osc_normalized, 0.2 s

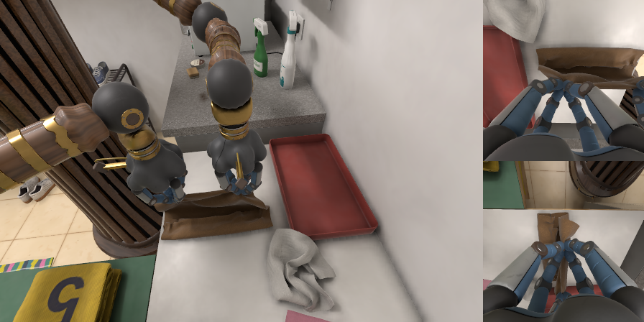R 530 -203 939, -3 7 -100, 32 94 6, 3, tips 0 -10 180, 13 1 181, 1 13 180, -10 0 180. L 691 -126 945, 2 -3 -100, -33 -95 2, 2, tips 0 10 180, 14 -1 180, 0 -12 180, -14 -1 180. Base. Camera 834 -444 1419, -26 62 -74, 94 33 -5

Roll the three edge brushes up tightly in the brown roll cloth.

[0.042, -0.077, 0.002, 0.036, 0.016, -0.014, 1.00, 0.000, 0.000, 0.000, 0.000, 0.000, 0.000, 0.000, 0.000, 0.000, 0.000, 0.000, 0.000, 0.042, -0.092, 0.003, -0.029, -0.011, -0.005, 1.00, 0.000, 0.000, 0.000, 0.000, 0.000, 0.000, 0.000, 0.000, 0.000, 0.000, 0.000, 0.000, 0.000, 0.000, 0.000]
